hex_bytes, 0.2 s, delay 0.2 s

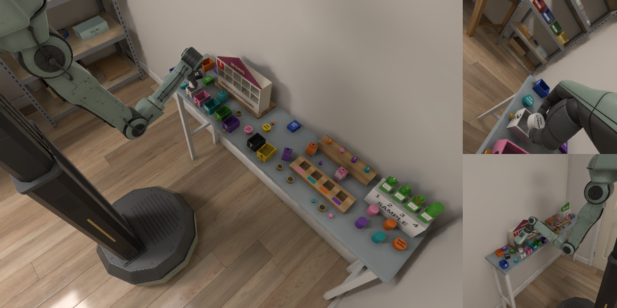R -207 931 1035, 21 97 15, -59 0 81, 19, tips 20 30 148, 20 82 150, 8 54 76, -13 51 67. Base. Camera 1008, -2 83 55, 100 2 0

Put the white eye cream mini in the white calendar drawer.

80F7FC84F800800800F75800800800800800800800800800800800800800800800
